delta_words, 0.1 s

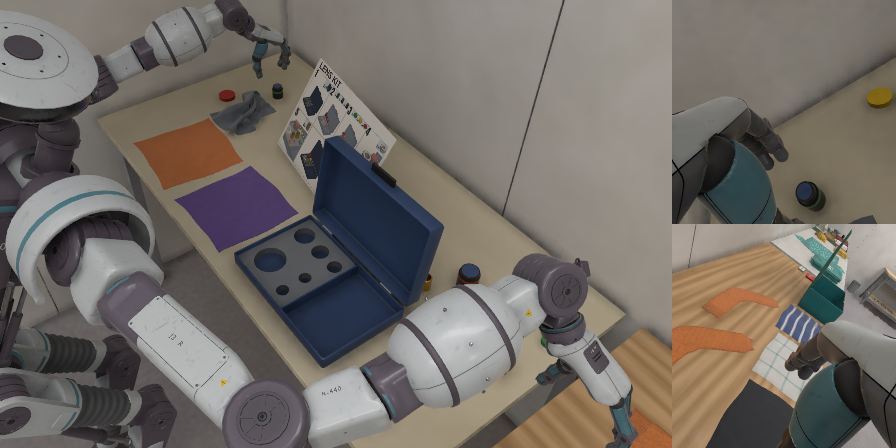R 412 949 515, 0 100 0, 64 0 -77, 119, tips 21 -14 152, 30 130 154, 6 130 155. L -189 1145 1811, 0 100 0, -77 0 -64, 72, tips 22 -12 153, 30 -104 155, 6 -104 154. Base. Camera 1263, 1 72 70, 100 -2 0

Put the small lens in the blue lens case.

R right 0t500500500i500500500m500500500 L right 1 down 3 away 1 tipaway 0 close 2t500498500i500501500m500502500
